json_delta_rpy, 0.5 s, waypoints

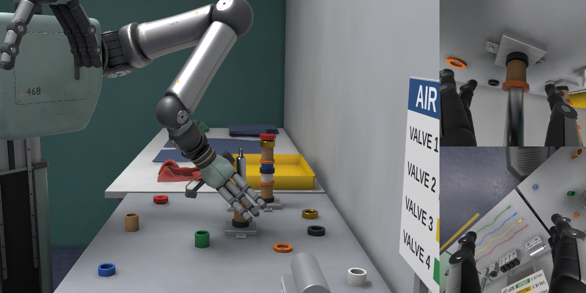R 434 -219 437, 0 0 -100, 0 100 0, 126, tips 0 -75 145, 23 74 147, 0 74 147, -23 74 147. L 439 319 74, 38 51 -77, -81 59 -1, 123, tips 0 69 147, 23 -98 133, 0 -71 147, -23 -98 133. Base. Camera 1152 -733 445, -59 79 -18, 80 60 0

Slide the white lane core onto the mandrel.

{"right": {"position": {"x": -0.5, "y": 0.0, "z": 0.2}, "rotation": {"roll": 0.0, "pitch": -0.1, "yaw": 0.0}}, "left": {"position": {"x": -6.8, "y": -10.1, "z": 1.8}, "rotation": {"roll": -2.4, "pitch": 1.9, "yaw": -1.7}, "grip": 0.93, "thumb": {"thumb_x": 0.0, "thumb_y": -3.4, "thumb_z": -2.3}, "index": {"index_x": 0.0, "index_y": -4.6, "index_z": -4.7}, "middle": {"middle_x": 0.0, "middle_y": 4.7, "middle_z": -0.8}, "ring": {"ring_x": 0.0, "ring_y": -4.2, "ring_z": -3.4}}, "base": {"forward": -0.1, "left": 0.1, "turn_left": 0.0}}
